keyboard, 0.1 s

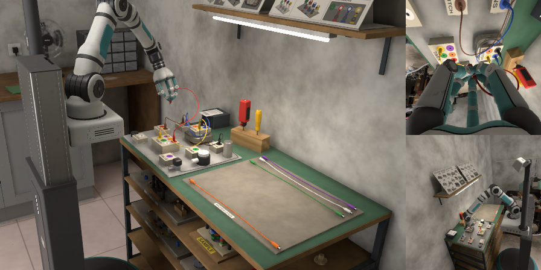R -142 595 1910, 36 90 -26, 84 -43 -33, 6, tips 0 -11 142, 10 -4 146, 8 8 144, -7 7 144, -10 -4 146. Base. Camera 817, 1 38 92, 100 -2 0

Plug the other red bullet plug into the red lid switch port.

> a12 f18 w18 e5 l2 z28
